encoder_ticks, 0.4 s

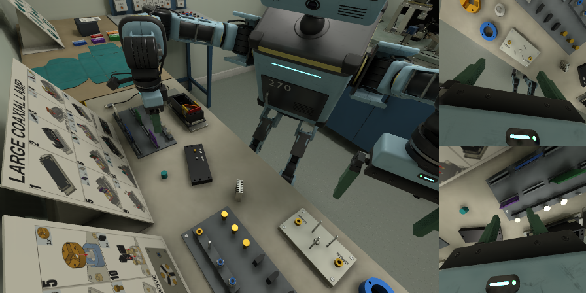R joints 138 46 -98 90 -79 93 -102, 566 -283 935, 0 -1 -100, -57 -82 1, 57. L joints 144 32 -92 64 102 -106 33, 618 273 1049, 0 0 -100, 0 -100 0, 110. Torso joints 323. Base. Camera 912 133 1349, -63 -34 -70, -52 85 6
3623,2569,929,3069,1144,3111,893,57,3688,2417,1000,2772,3209,836,2419,110,323,0,0,2048

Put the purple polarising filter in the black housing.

3605,2549,939,3006,1131,3112,719,56,3688,2417,1000,2771,3209,836,2419,110,323,0,0,2048
